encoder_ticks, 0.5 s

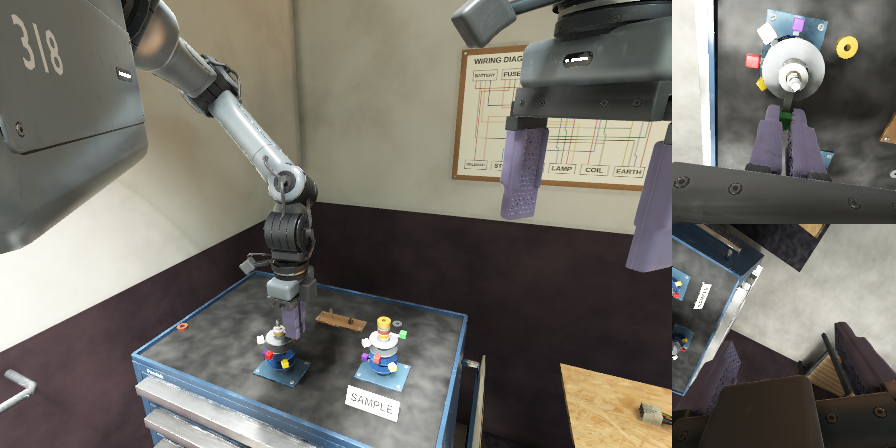R joints 147 6 -138 122 -30 31 -162, 387 -64 455, 0 0 -100, 0 -100 0, 94. L joints 57 74 -109 119 -46 -30 82, 245 354 116, 0 0 -100, 68 73 0, 11. Torso joints 770. Base. Camera 149 -244 542, 28 90 -33, 95 -31 -3
3720,2112,473,3435,1710,2405,207,94,2696,2884,810,3402,1524,1701,2978,11,770,0,0,2048

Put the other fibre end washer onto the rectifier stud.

3720,2112,473,3435,1710,2405,207,94,2695,2884,810,3401,1523,1701,2977,39,770,0,0,2048
